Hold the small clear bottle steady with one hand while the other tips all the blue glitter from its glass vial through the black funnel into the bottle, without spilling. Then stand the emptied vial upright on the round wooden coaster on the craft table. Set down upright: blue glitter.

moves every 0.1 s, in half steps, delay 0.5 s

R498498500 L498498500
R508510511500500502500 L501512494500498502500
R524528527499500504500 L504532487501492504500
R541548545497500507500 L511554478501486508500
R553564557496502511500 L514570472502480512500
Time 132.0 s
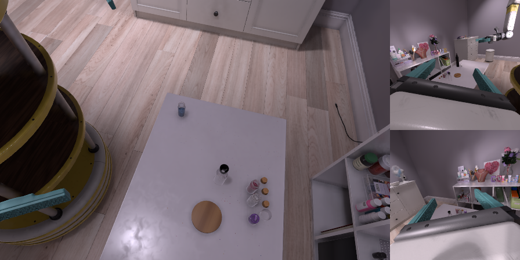C558 R470578254594507534534499406110e394488215 L468580398540507409413533464110e415491460

R558572562494502515500 L515580467500474516500
R560574564494502517460 L518586469501470520460
R560576564495502519460 L520588471503468522460
R558578562495502521479 L520590471503466522460
R557580560493502521500 L520590473503464522460
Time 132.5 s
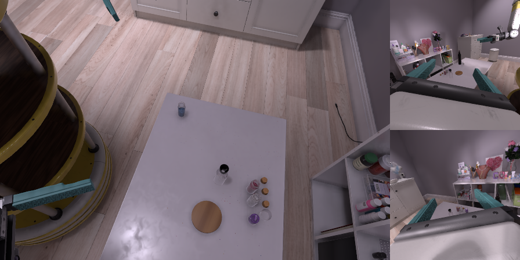C558 R476586261593511534534499406110e400492217 L470588394547509412414529458110e415496461

R557580558493502519500 L520590473503464522473
R557582558493502519500 L521590477503464524500
R555584555493502519500 L521590477503466524500
R554586553495502519500 L523590478503468522500
R554588549495502519500 L523590478503470520500
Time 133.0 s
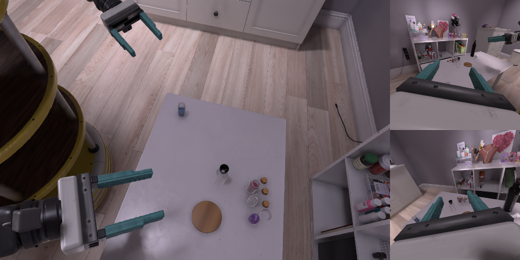C558 R493607278590528532533500406070e417505227 L476613386567520429426515434076e415515463

R551590545494502517500 L524586482502472516500
R548590539494502515500 L522580485502476514500
R541582530496502511500 L521568489503484510500
R533570521 L519554489503492506500e512544470
R522554513 L513538492
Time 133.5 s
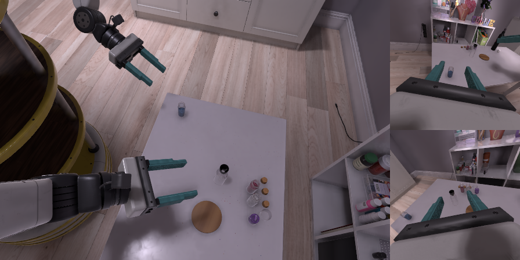C558 R508628292585544529532500405068e433517244 L482635380579536451446504416060e414538460

R513538506 L509526495
R507520503 L506514497
R502506500
hold
R498498498500500502500
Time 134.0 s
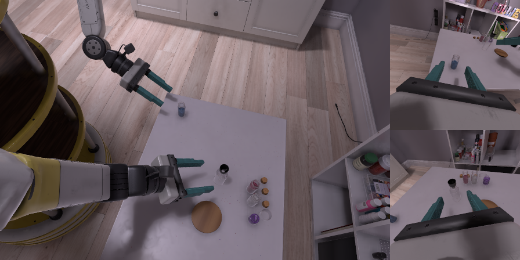C558 R521653303580554526531500405068e439534261 L489657375582545466462500408060e418555451

hold
hold
hold
L498498500
R498496498 L498496500
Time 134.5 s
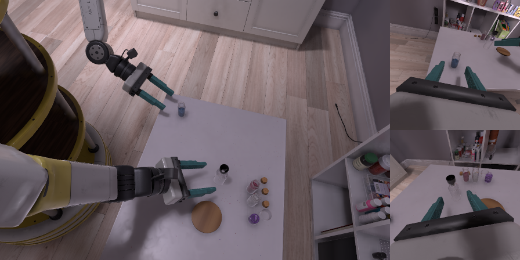C558 R523657303580554526531500405068e439541263 L490660375582545466462500408060e419558449

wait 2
R500500500 L502500498
R515508504 L515508492
R530518510 L530516485
R539526515 L540520480
R542528514 L543522479
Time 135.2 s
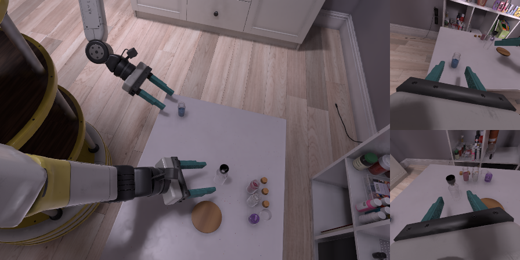C558 R523657303580555526531500405068e439540263 L490659375582545466462500408060e419558449

R538524513 L540520482
R530518510500500498497 L532516485500500500497
R521512505 L523510489
R513508504 L515506494
R505502503500500500497
